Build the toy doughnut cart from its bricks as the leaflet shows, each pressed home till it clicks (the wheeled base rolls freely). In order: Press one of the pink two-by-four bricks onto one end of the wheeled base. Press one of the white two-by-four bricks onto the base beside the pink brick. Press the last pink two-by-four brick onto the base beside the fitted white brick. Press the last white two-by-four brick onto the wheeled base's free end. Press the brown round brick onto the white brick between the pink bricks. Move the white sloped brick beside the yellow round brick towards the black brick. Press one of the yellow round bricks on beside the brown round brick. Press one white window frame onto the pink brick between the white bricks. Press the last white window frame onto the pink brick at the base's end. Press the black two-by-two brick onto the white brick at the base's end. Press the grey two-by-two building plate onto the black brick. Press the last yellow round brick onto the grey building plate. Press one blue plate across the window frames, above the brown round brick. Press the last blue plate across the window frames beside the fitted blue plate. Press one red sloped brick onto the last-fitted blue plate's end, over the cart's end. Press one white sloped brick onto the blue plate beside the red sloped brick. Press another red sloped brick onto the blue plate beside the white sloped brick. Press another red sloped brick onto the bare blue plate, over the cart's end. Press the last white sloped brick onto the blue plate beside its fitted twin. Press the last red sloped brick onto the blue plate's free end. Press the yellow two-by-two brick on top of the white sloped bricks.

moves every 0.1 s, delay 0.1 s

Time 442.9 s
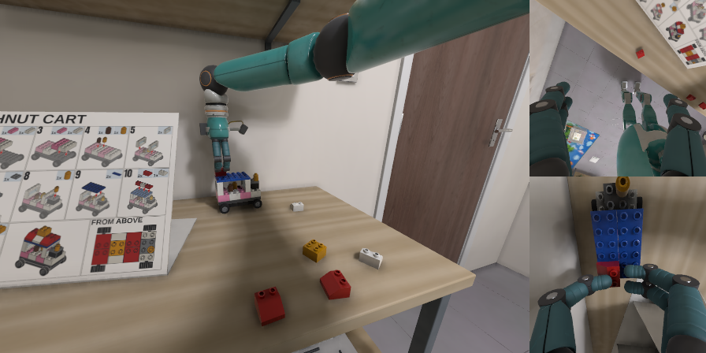C515 R469529380499600501536501407014t500484627i512516631m488516631e534468343 L401474250500600500569500572126t500575645i512426647m488426647e393444182 E454515

R501511500
R501513500t500497505
R502515499t500496506
R502515498t500495507
Rt500495507
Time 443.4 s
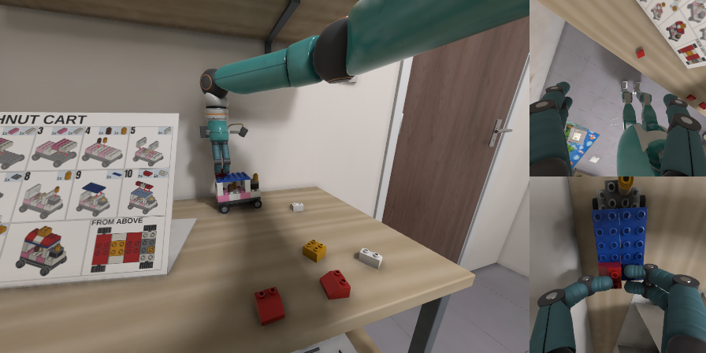C515 R469531381499600502536503407014t500485625i512516631m488516631e534469343 L401474250500600500569500572126t500575645i512426647m488426647e393444182 E454515

Rt500495508
Rt500495509
Rt500494509
Rt500494510
Rt500493511
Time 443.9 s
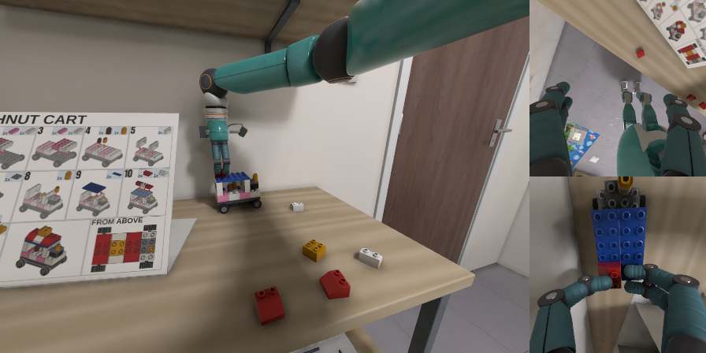C515 R469531381498600502536503407014t500485625i512516631m488516631e534469343 L401474250500600500569499572126t500575645i512426647m488426647e393444182 E454515

R503509498
R503503499t500492511
R503494499t500492510
R503483500t500496506i500499500m500499500
R509473500t500501499
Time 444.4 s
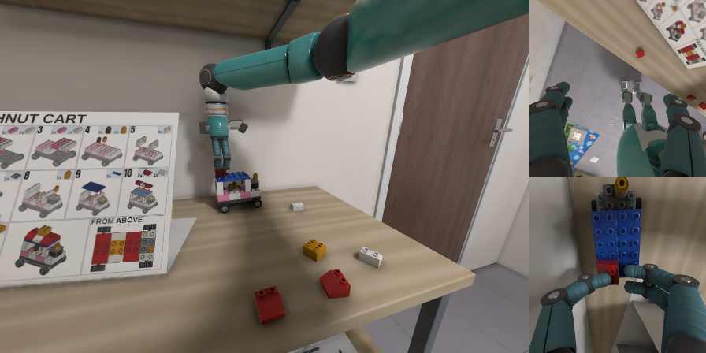C515 R470527380500600501536501407019t500480635i512516631m488516631e535467343 L401474250500600500569500572126t500575645i512426647m488426647e393444182 E454515

R518469498499501500500t500505495e519481501
R534485497500502500500t500504495
R548508496500503500500t500502497
R555524496499505499500
R555525496499505500500
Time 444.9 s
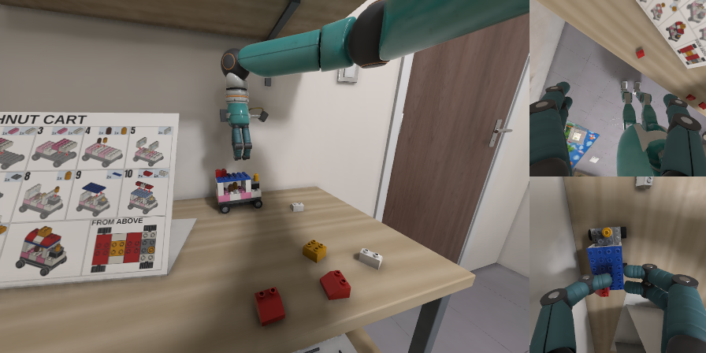C515 R487522378500600501532501405014t500484630i512515631m488515630e550462344 L401474250500600500569499572126t500575645i512426647m488426647e393444181 E454515

R554524495499505500500
R554523494499505500500
R552523495499505500500
R550524495499504500500
R538522496499503500500
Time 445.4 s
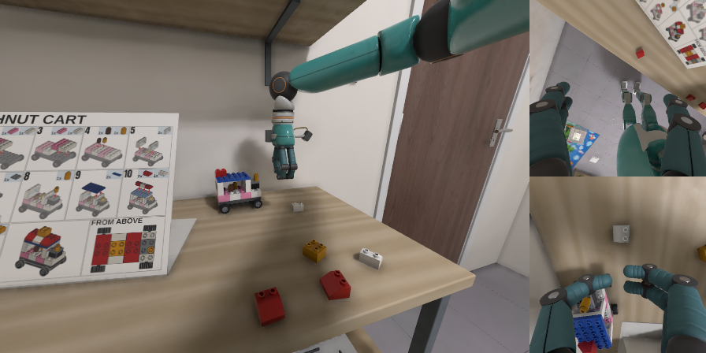C515 R516535376500600500523501403014t500484630i512515631m488515630e577461340 L401474250500600500569499572126t500575645i512426647m488426647e393444181 E454515

R524520498e513496494
R512514499500501499500
hold
hold
hold
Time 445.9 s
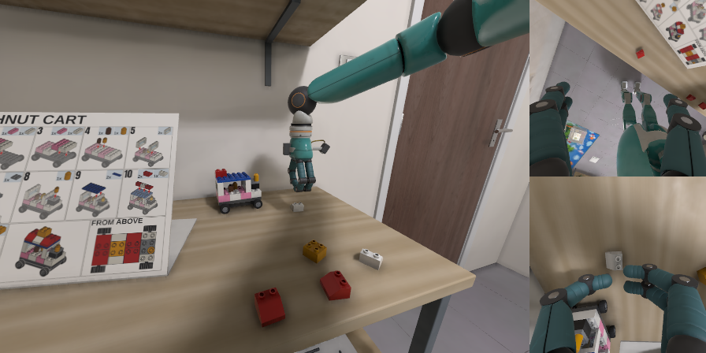C515 R525542375500600500521500402014t500484630i512515631m488515630e584460337 L401474250500600500569500572126t500575645i512426647m488426647e393444181 E454515

R501510500
R502519499
R502522499
R501520500
R500515500
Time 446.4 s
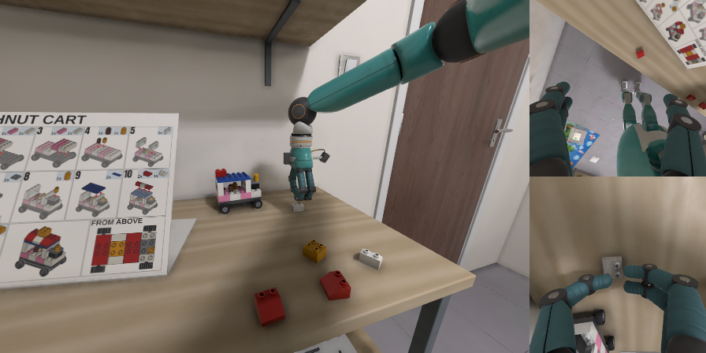C515 R526550375500600500521500402014t500484630i512515631m488515630e583462338 L401474250500600500569500572126t500575645i512426647m488426647e393444181 E454515

R500510500
R500505500
hold
hold
Rt500504500i500495500m500496500
Rm500495500
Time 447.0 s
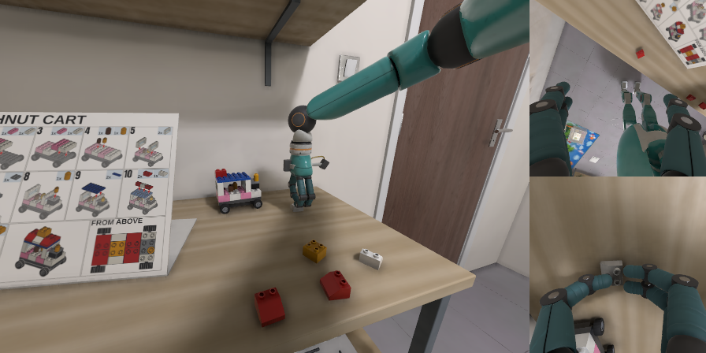C515 R526553375500600500521500402013t500484630i512515631m488515630e582464338 L401474250500600500569500572126t500575645i512426647m488426647e393444181 E454515

Rt500504500i500495500m500495500
Rt500504500i500495500m500495500
Rt500504500i500495500m500495500
Rt500504500i500495500m500495500
Rt500501498i500498498m500499499
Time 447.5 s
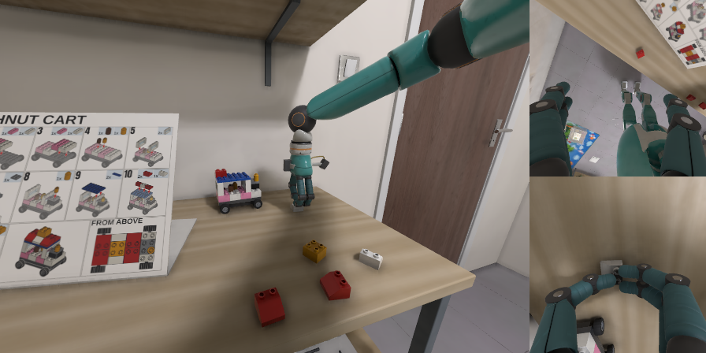C515 R526553375500600500521500402003t500489631i512509632m488509631e582464338 L401474250500600500569500572126t500575645i512426647m488426647e393444181 E454515

Rt500503497i500497497m500498498
Rt500503496m500497497
Rt500505497i500495498m500496498
hold
Rt500504498i500497498m500497499
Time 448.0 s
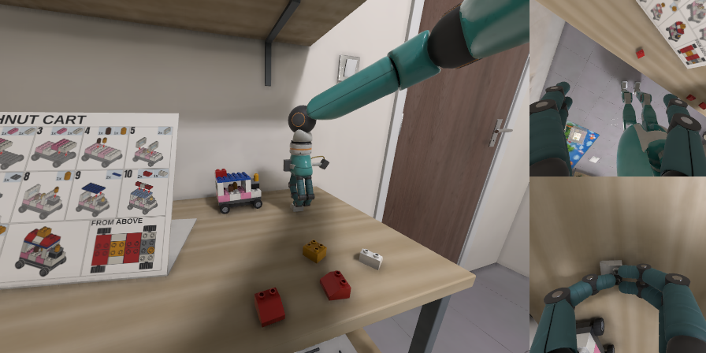C515 R526553375500600500521500402003t500489630i512509631m488508631e583464338 L401474250500600500569500572126t500575645i512426647m488426647e393444181 E454515

hold
R500499500i500497498
R500490500
R499478500
R495465501500499500500
R489457503500498500500
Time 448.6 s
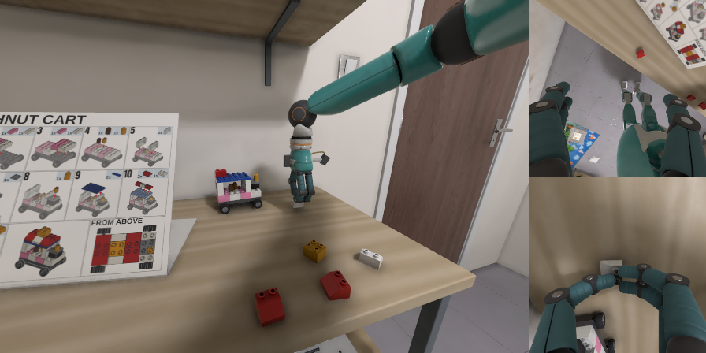C515 R526548375500600500521500402003t500489630i512509631m488508631e583462338 L401474250500600500569500572126t500575645i512426647m488426647e393444181 E454515

R477457506500497500500
R465463507499496500500
R456473509499495499500i500496498e463502513
R450481510500494499500
R447487511501494500500
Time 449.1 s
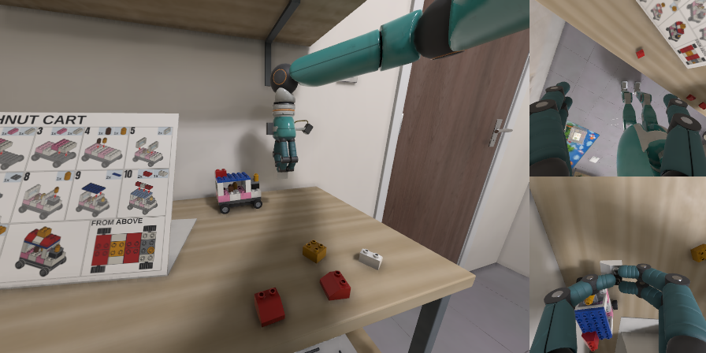C515 R511528378500600499527499404003t500489630i512509631m488508631e574460341 L401474250500600500569500572126t500575645i512426647m488426647e393444181 E454515

R447492511500494500500
R449494510500495500500
R453497509501496500500
R465502507
R478507504501499500500
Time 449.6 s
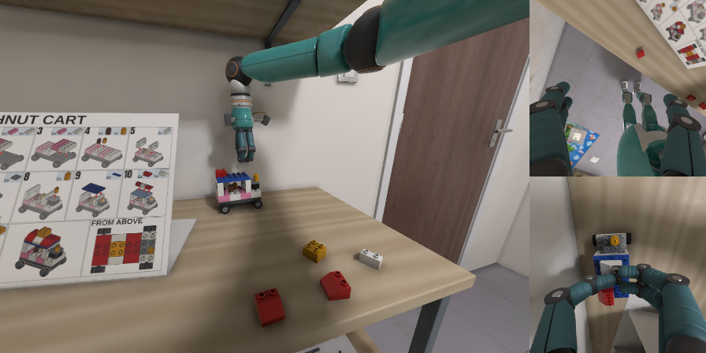C515 R483523383501600499537499407003t500489630i512509631m488508631e546465344 L401474250500600500569500572126t500575645i512426647m488426647e393444181 E454515

R490507502500499500500
hold
hold
hold
R500503499501500501500
